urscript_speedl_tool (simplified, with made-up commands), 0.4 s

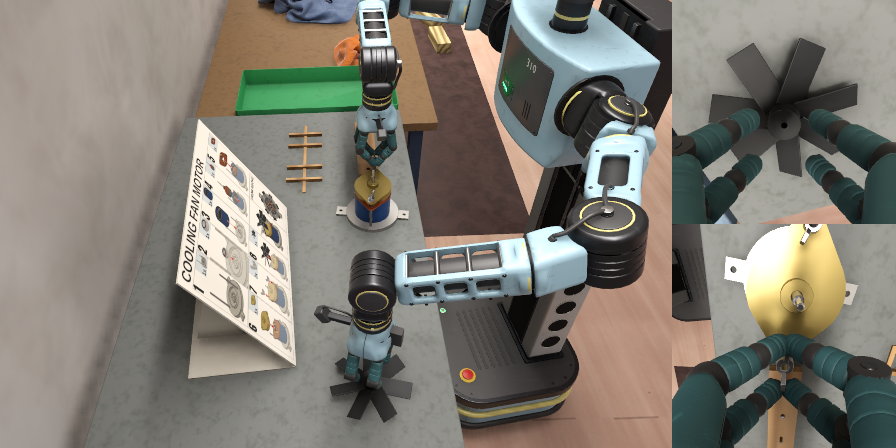R 65 730 948, 0 100 2, -100 0 -9, 0, tips 19 -3 130, 19 7 130, -19 6 131, -19 -8 131. L 34 803 471, 0 100 0, 34 0 94, 32, tips 19 24 131, 19 -24 131, -19 -24 131, -19 24 131. Base. Camera 866, -2 70 71, 100 3 0

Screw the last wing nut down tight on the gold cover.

right: speedl(in_tool([-0.002, -0.002, 0.013, 0.02, 0.01, 0.00]), a=5)
right: rq_move(255)
right: set_thumb([0.000, 0.000, 0.000])
right: set_index([0.000, 0.000, 0.000])
right: set_middle([0.000, 0.000, 0.000])
right: set_ring([0.000, 0.002, -0.002])
left: speedl(in_tool([0.000, 0.000, 0.000, 0.00, 0.00, 0.00]), a=5)
left: rq_move(182)
left: set_thumb([0.000, 0.000, 0.000])
left: set_index([0.000, 0.000, 0.000])
left: set_middle([0.000, 0.000, 0.000])
left: set_ring([0.000, 0.000, 0.000])
set_base([0.000, 0.000, 0.000])
